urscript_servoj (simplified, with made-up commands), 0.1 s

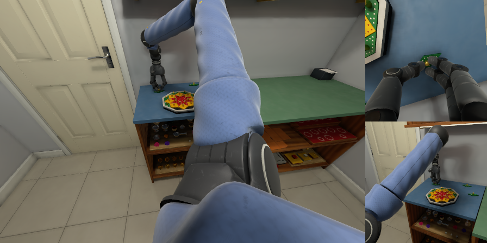R joints -35 126 2 73 -60 38 88, 684 -876 811, 0 0 -100, 99 14 0, 2, tips 0 -14 177, 15 13 179, -15 9 177. Torso joints 445. Base. Head -64 39. Camera 91 -84 1271, 34 -69 -63, -90 -44 0
servoj([-0.6180, 2.1974, 0.0311, 1.2662, -1.0410, 0.6716, 1.5289])
rq_move(251)
set_thumb([0.000, -0.014, 0.177])
set_index([0.015, 0.013, 0.179])
set_middle([-0.015, 0.009, 0.177])
set_torso([0.445])
set_base([0.000, 0.000, 0.0000])
set_head([-1.1120, 0.6804])

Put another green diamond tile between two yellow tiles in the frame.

servoj([-0.6154, 2.1981, 0.0294, 1.2659, -1.0427, 0.6729, 1.5270])
rq_move(255)
set_thumb([0.000, -0.010, 0.176])
set_index([0.015, 0.009, 0.177])
set_base([0.000, 0.000, -0.0002])
